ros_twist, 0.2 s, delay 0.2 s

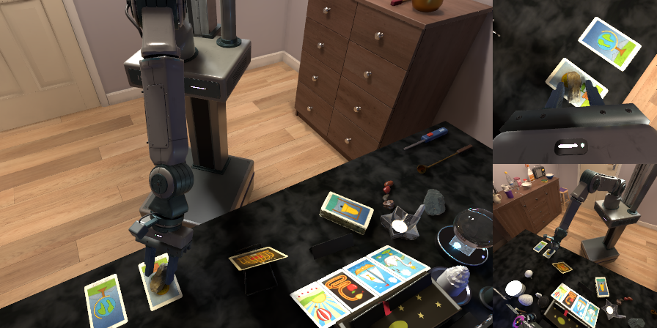R 710 250 23, 50 -4 -87, -8 -100 0, 42. Camera 980 528 692, -69 -20 -70, -29 96 0

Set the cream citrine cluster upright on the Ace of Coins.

twist: {linear: {x: -0.004, y: 0.001, z: 0.009}, angular: {x: 0.00, y: 0.00, z: 0.00}}
gripper: {position: 0.060}
